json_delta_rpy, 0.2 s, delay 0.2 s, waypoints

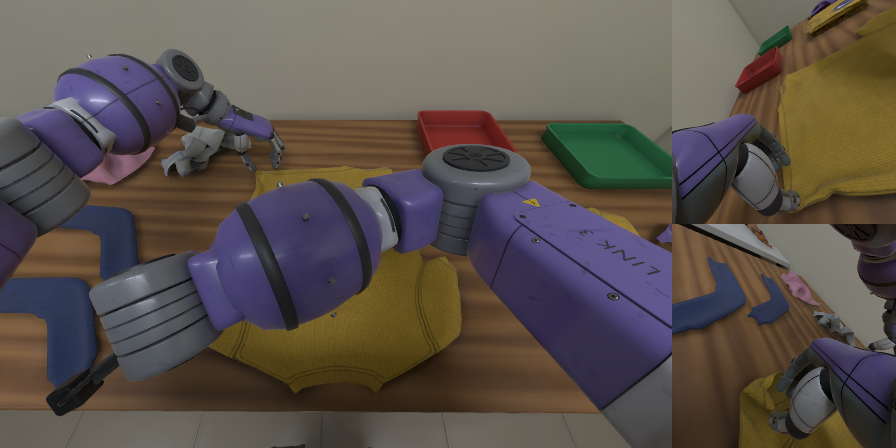R 329 200 50, 0 -1 -100, 80 60 0, 26, tips 15 26 124, 21 67 125, 4 67 125, -13 68 122. L 669 168 46, 0 0 -100, -31 95 0, 33, tips 15 -23 125, 21 -71 126, 4 -71 125, -13 -72 122. Base. Head 0 52. Camera 186 0 435, 62 0 -78, 0 -100 0

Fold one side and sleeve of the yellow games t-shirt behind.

{"right": {"position": {"x": 0.1, "y": 0.7, "z": -7.1}, "rotation": {"roll": 0.0, "pitch": 0.1, "yaw": -1.4}, "grip": 0.26, "thumb": {"thumb_x": 0.1, "thumb_y": -0.2, "thumb_z": 0.0}, "index": {"index_x": 0.0, "index_y": 0.4, "index_z": -0.1}, "middle": {"middle_x": 0.0, "middle_y": -1.0, "middle_z": -0.9}, "ring": {"ring_x": 0.0, "ring_y": 0.3, "ring_z": 0.0}}, "left": {"position": {"x": 1.1, "y": -0.9, "z": -6.8}, "rotation": {"roll": 0.1, "pitch": -0.4, "yaw": -0.9}, "grip": 0.34, "thumb": {"thumb_x": 0.4, "thumb_y": -1.4, "thumb_z": -0.1}, "index": {"index_x": 0.0, "index_y": 0.3, "index_z": 0.0}, "middle": {"middle_x": 0.0, "middle_y": 0.7, "middle_z": -0.1}, "ring": {"ring_x": 0.0, "ring_y": 0.8, "ring_z": -0.1}}, "base": {"forward": 0.2, "left": 0.1, "turn_left": 0.0}, "head": {"pan": -0.1, "tilt": 0.0}}
